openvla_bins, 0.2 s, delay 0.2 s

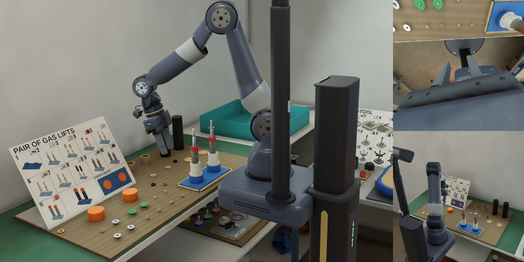R -100 58 1547, 31 93 22, 35 -32 88, 41. Base. Camera 1589, -6 -95 -31

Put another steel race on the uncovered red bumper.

102 157 107 128 110 125 95 128 128 128
